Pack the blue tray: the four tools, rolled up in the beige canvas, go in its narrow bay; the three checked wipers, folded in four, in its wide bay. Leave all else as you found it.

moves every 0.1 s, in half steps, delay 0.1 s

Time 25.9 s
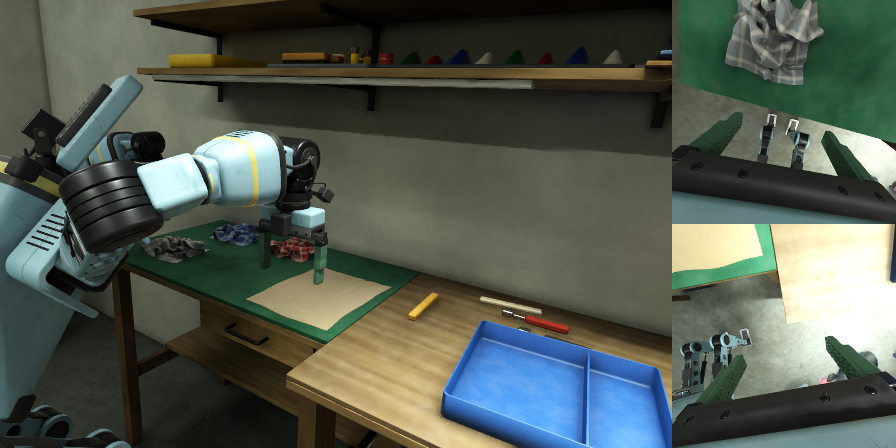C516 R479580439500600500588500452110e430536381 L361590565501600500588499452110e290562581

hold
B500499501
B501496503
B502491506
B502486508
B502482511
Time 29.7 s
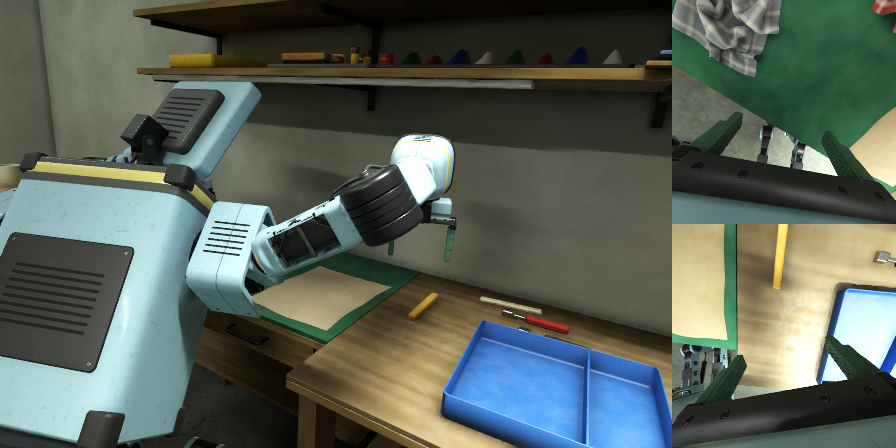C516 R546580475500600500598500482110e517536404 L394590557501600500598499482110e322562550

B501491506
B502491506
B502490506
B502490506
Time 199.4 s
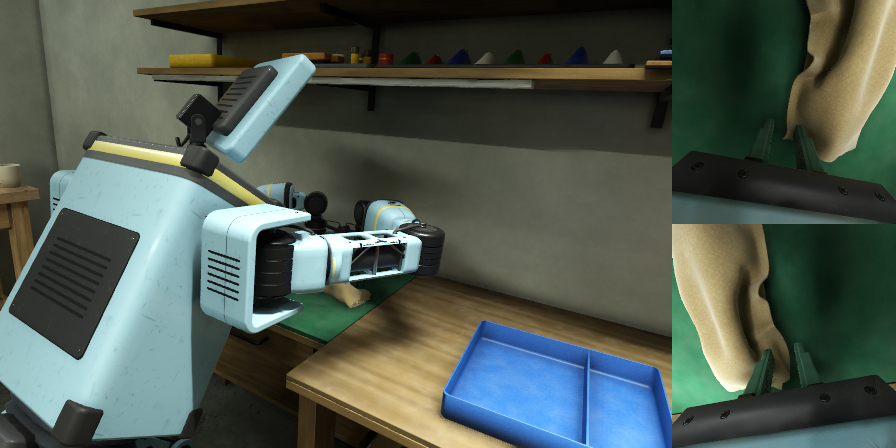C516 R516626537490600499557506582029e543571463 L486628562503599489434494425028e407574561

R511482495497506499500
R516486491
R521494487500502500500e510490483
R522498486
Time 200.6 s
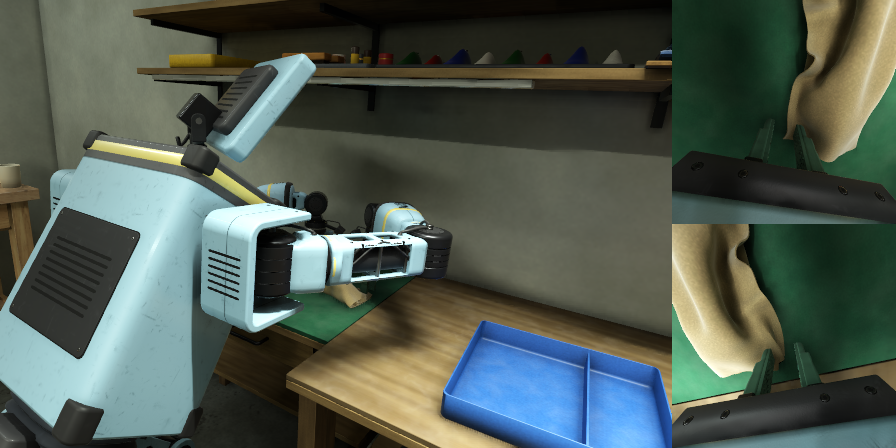C516 R524627533491600498560507580029e546571459 L486628562503599489434494425028e407573561

hold
hold
R500502500
R500504500
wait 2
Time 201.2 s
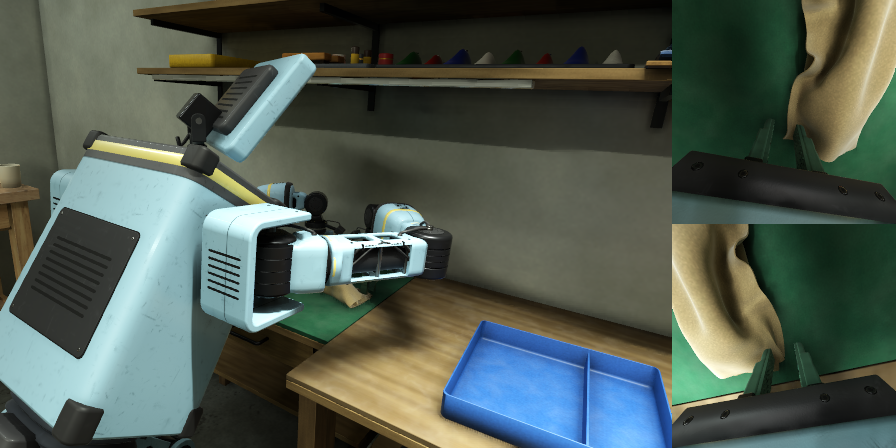C516 R524628533491600498560507580029e546571458 L486628562503599490434494425028e407573561

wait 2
R500502500 L500502500
L500504500
R498504501 L500504500
R498504501 L500504500
R500504500 L500504500
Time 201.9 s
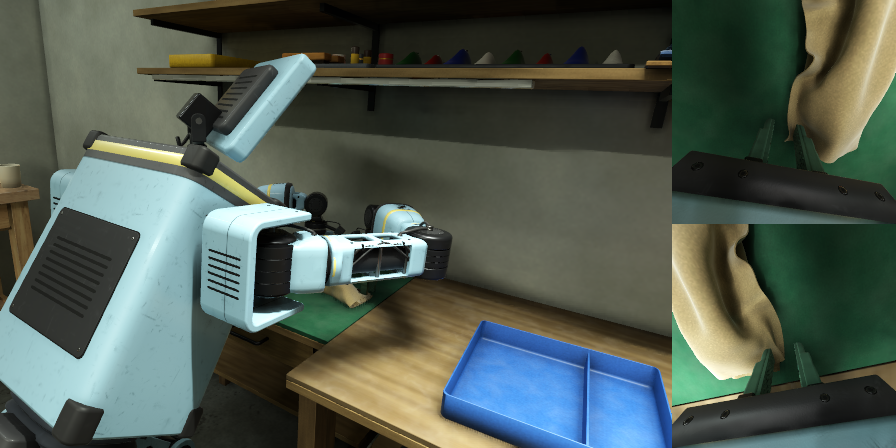C516 R524628533491600498560507580029e546572459 L486628562503599490434494425028e407574561

R500504500 L500504500
L501506497
hold
R500504500500500500489 L499506498500502500491
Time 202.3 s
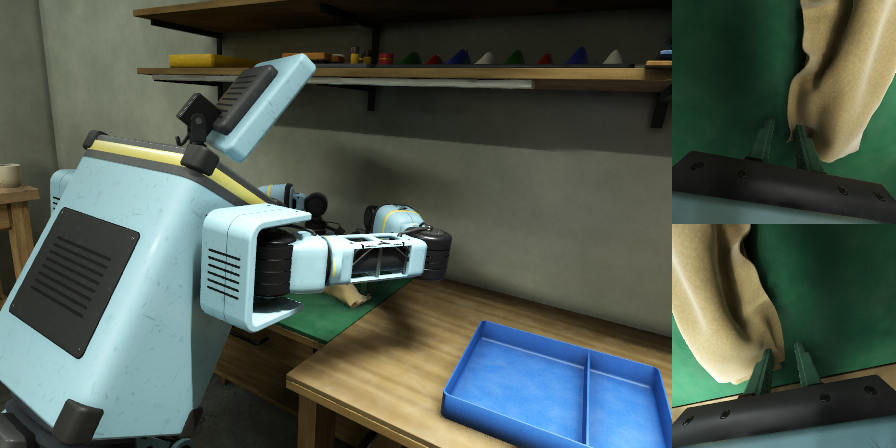C516 R524629533491600498560507580029e546572459 L486629562503599490434494425028e407574561

R499504498 L498504494
R498502496500500500488 L495504493500500500484
R498504496 L495504493
R499504498500500500495 L496504495500500500490
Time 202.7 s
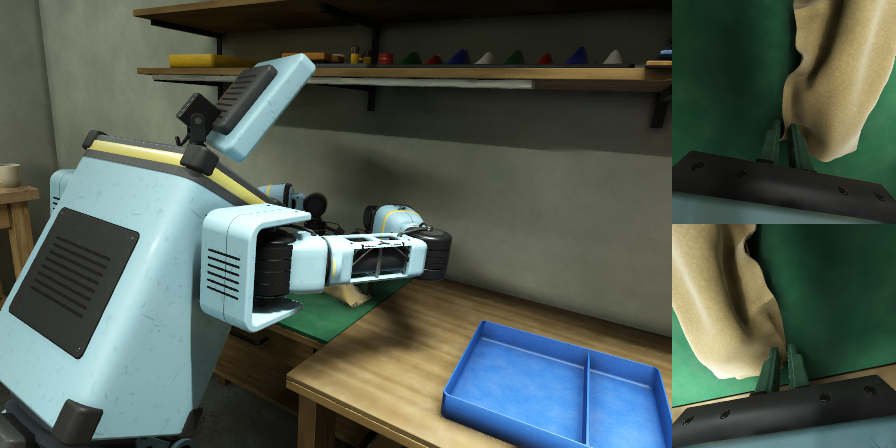C516 R523629532491600498560507580010e546572458 L485629561503599490433495426010e407574561

R498504496500500500495 L495504493
R498504496 L496504495
hold
hold
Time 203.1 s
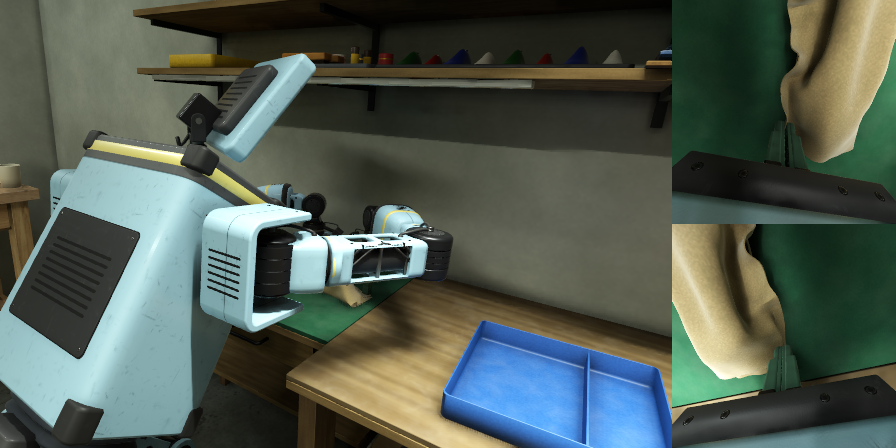C516 R523628532491600498560507580000e546572458 L484629560503599490433495426002e406574562

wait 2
R499502498
R500494500 L500496500
R501486502 L501486502
R502480506 L503480503
R503480503 L503480503
